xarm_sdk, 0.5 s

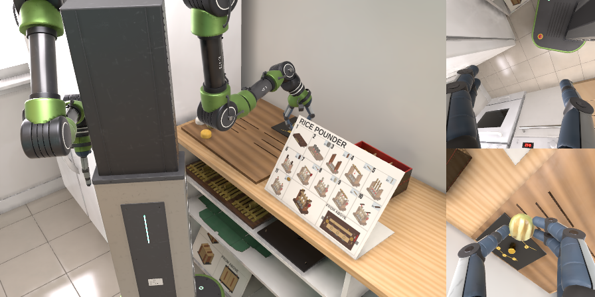R 317 -558 142, -2 -3 -100, 6 100 -3, 35, tips 0 -26 145, 12 27 147, -12 27 147. L 145 224 123, 25 1 -97, -97 -5 -25, 126, tips 0 75 145, 12 -74 147, -12 -74 147. Base. Camera -1080 -182 987, 83 -5 -56, -7 -100 -2
right.set_servo_cartesian([316.7, -558.2, 142.0, -178.5, -0.8, 176.8])
right.set_gripper_position(236)
right.move_thumb(0.0, -25.5, 145.5)
right.move_index(11.5, 26.8, 146.6)
right.move_middle(-11.5, 26.5, 146.6)
left.set_servo_cartesian([144.9, 224.0, 123.5, -165.6, 0.0, -87.0])
left.set_gripper_position(850)
left.move_thumb(0.0, 75.2, 145.4)
left.move_index(11.5, -74.1, 146.5)
left.move_middle(-11.5, -74.1, 146.5)
base.move(0.0, 0.0, 0.0)

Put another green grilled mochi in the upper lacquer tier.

right.set_servo_cartesian([225.5, -698.3, 157.7, -178.2, -1.1, 151.6])
right.set_gripper_position(138)
right.move_thumb(0.0, -20.9, 144.1)
right.move_index(11.5, 22.7, 145.6)
right.move_middle(-11.5, 22.7, 145.7)
left.set_servo_cartesian([145.0, 223.7, 123.6, -165.6, 0.0, -87.0])
base.move(-0.1, 0.0, 0.0)
